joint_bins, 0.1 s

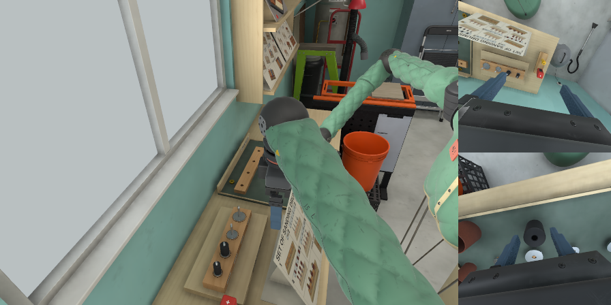R joints 76 78 -115 122 -116 59 -125, 499 -456 62, -1 0 -100, 5 100 0, 62. L joints 105 64 -83 121 106 -104 59, 619 315 585, 0 0 -100, 0 100 0, 110. Torso joints 863. Base. Camera 581 770 1058, 25 -77 -59, -96 -26 -6

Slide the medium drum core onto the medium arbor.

127 127 128 127 127 127 129 144 128 128 128 128 128 128 128 255 128 128 128 128
